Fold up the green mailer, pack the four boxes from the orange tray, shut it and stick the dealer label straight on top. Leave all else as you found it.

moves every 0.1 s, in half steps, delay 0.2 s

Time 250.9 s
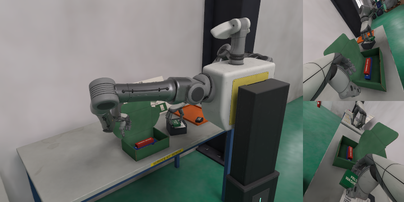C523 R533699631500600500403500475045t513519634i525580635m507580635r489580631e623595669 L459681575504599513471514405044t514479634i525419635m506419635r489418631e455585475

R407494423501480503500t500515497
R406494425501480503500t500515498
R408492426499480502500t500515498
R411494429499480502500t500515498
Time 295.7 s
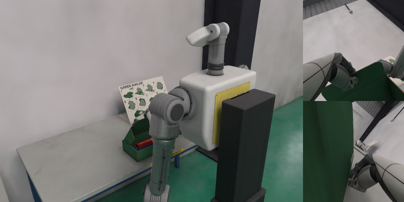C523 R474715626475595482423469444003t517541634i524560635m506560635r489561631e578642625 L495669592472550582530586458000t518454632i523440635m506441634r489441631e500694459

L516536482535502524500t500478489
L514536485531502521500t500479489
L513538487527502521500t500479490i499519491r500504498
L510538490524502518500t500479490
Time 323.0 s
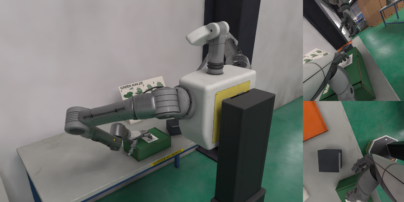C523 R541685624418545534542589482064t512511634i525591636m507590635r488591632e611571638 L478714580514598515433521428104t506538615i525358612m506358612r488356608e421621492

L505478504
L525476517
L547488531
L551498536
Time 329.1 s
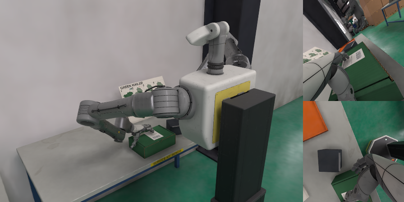C523 R541685624418545534542589482064t512511634i525591636m507590635r488591632e611571638 L481716603514598514433520428104t506539614i525358612m506357612r488356608e428622514

hold
L501502498
L501498498499500502500m500501500
L501482498495502506500
L501462498487502513500
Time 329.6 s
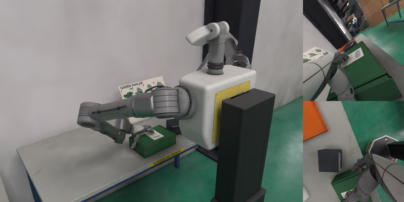C523 R541685624418545534542589482064t512511634i525591636m507590635r488591632e611571638 L481717603514598515433520428104t506539614i525358612m506356612r488356608e429624513

L506444502479502521500m500501501
L510442507472502527500
L519458515469500527500
L524482518473500525500
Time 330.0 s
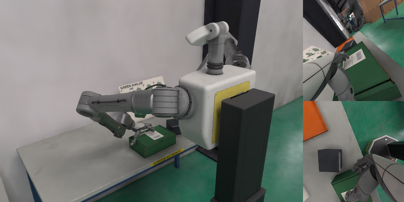C523 R541685624418545534542589482064t512511634i525591636m507590635r488591632e611571638 L482711603506600507431509428104t506539615i525358612m506357612r488356608e429610522

L518506513483500515500m500499500
L505520504
L499518494499500502500
L496504495
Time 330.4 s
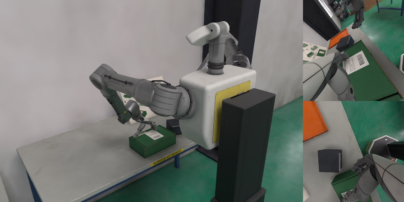C523 R542685624418545534542589482064t512511634i525591636m507590635r488591632e611571638 L485707606491599490432486428104t506539615i525358612m506358613r488356608e443589542

L501488496m500502501
L506474492
L524476468
L541488443
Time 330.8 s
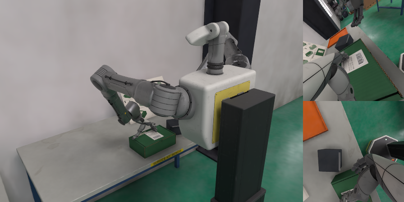C523 R541685624418545534542589482064t512511634i525591636m507590635r488591632e611571638 L485708605491599490432486428104t506539615i525358612m507356612r488356608e444590543

L543498437
L533502450
L517516471
L507526488
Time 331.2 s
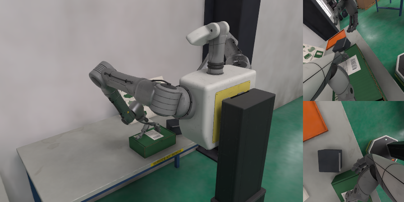C523 R542685624418545534542589482064t512511634i525591636m507590635r488591632e611571638 L491705597490599490432486428104t506539615i525358612m507358612r488356608e442586541

L501520498
L500504500
L497486498
L488472499m499499500
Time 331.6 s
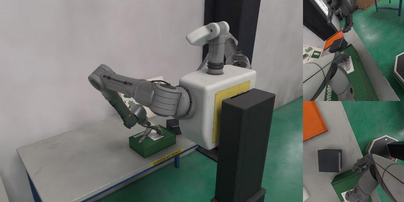C523 R541685624418545534542589482064t512511634i525591636m507590635r488591632e611571638 L494709594490599490432486428104t506539615i525358612m507358612r488356608e442590540

L456474509
L419488517
L408498518
L422502513
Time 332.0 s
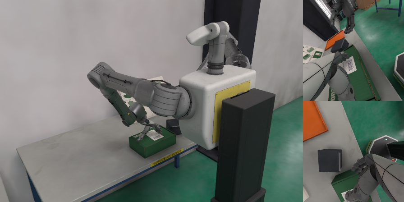C523 R542685624418545534542589482064t512511634i525591636m507590635r488591632e611571638 L490705594490599490431486429104t506539615i525358612m506357612r488356608e441586539

L456514509
L485524503
L501520498
L502504497
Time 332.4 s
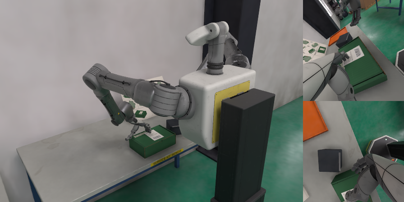C523 R541685624418545534542589482064t512511634i525591636m507590635r488591632e611571638 L475706598491599489432486429104t506539615i525358612m506357612r488356608e437587535

L501484496m501501501
L493466492503500500500
L471446475506500495500
L445440453510500490500
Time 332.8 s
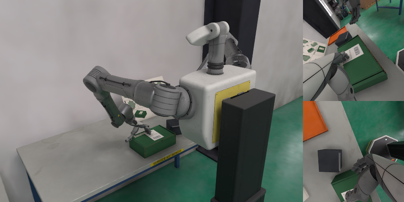C523 R541685624418545534542589482064t512511634i525591636m507590635r488591632e611571638 L475708598490599490432486428104t506539615i525358612m506357612r488356608e437589535

L429442438511500488500
L424452435511500488500e442500388
L423460433508500489500e450504387
L422468431507500490500
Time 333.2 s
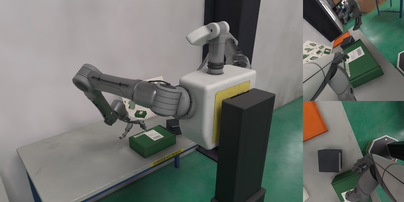C523 R541685624418545534542589482064t512511634i525591636m507590635r488591632e611571638 L466697591495600496431494428104t506539615i525358612m507358612r488356608e427584519

L422476428507500490500
L425484430507500490500
L448492453505500494500
L479496479
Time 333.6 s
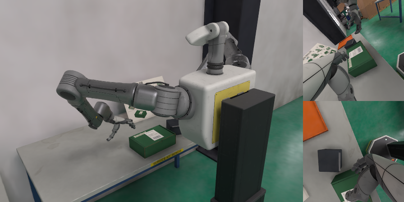C523 R541685624418545534542589482064t512511634i525591636m507590635r488591632e611571638 L450690578502600503431503428104t506539615i525358612m507358612r488356608e418584496

hold
hold
hold
hold
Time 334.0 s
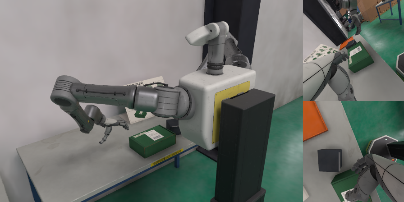C523 R541684624418545534542589482064t512511634i525591636m507590635r488591632e611571638 L444689572505600505431507428104t506539615i525358612m507358612r488356608e417585487

hold
hold
hold
hold
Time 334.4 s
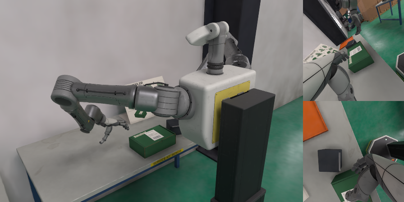C523 R541685624418545534542589482064t512511634i525591636m507590635r488591632e611571638 L444689572505600505431507428104t506539615i525358612m507358612r488356608e417585488

hold
hold
hold
hold
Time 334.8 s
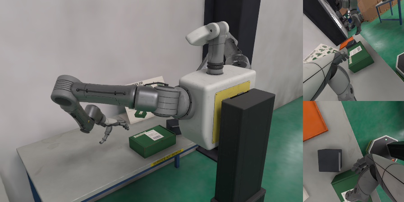C523 R541685624418545534542589482064t512511634i525591636m507590635r488591632e611571638 L444689572505600505431507428104t506539615i525358612m507358612r488356608e417585488

hold
hold
hold
hold
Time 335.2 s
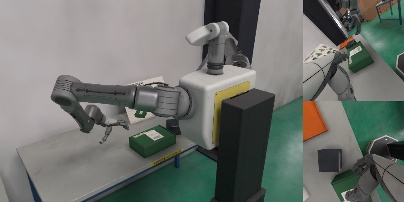C523 R541685624418545534542589482064t512511634i525591636m507590635r488591632e611571638 L444689572505600505431507428104t506539615i525358612m507358612r488356608e417585488

done
